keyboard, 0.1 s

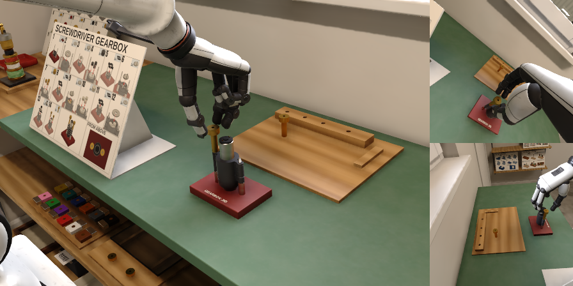R -41 408 817, 0 100 0, 69 0 73, 33, tips 21 39 176, 34 94 178, 9 94 178, -14 57 94, -30 55 85. Base. Camera 566, -4 49 87, 100 8 0

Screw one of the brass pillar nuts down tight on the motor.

> f1 q4
